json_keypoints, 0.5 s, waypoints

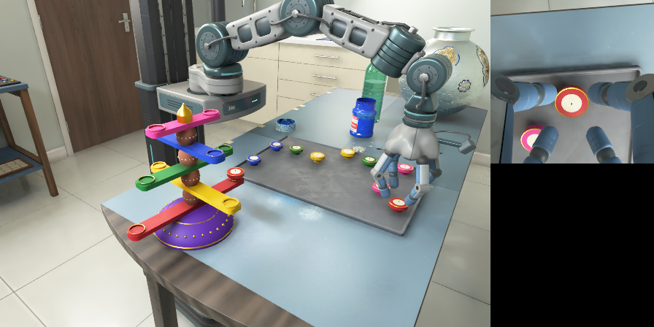R 726 -25 61, 0 0 -100, -68 -73 0, 52, tips 0 -35 157, 35 0 157, 0 36 157, -35 0 157. Base. Camera 913 -748 458, -61 66 -45, 73 68 -1
{"arm": {"points": [726.3, -24.3, 180.7, 750.7, 1.7, 60.6, 701.7, -50.9, 60.8], "thumb": [0.0, -35.1, 157.2], "index": [35.5, 0.0, 157.0], "middle": [0.0, 35.7, 157.1], "ring": [-35.2, 0.0, 157.3]}, "base": [0.0, 0.0, 0.000]}

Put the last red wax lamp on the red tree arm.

{"arm": {"points": [724.8, -24.2, 149.4, 750.3, 2.2, 29.7, 701.3, -50.4, 29.2], "index": [36.0, 0.0, 157.0], "middle": [0.0, 35.6, 157.1], "ring": [-35.5, 0.0, 157.3]}}
